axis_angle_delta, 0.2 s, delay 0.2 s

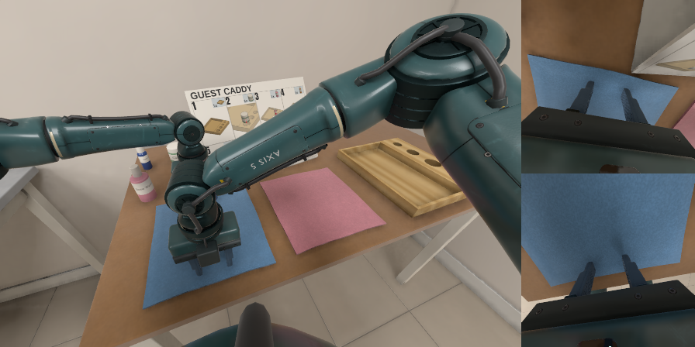R 311 89 22, 0 1 -100, 30 -96 -1, 49. L 503 150 24, 0 0 -100, 30 -95 0, 50. Base. Camera 116 -2 404, 79 -2 -61, -2 -100 0

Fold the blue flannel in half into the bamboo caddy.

right position: 0.0 0.0 -1.1; rotation: 0.53 -0.82 -0.24 0.1
left position: 0.0 0.0 -1.1; rotation: 0.13 -0.99 0.03 0.4
base: 0.0 0.0 0.0
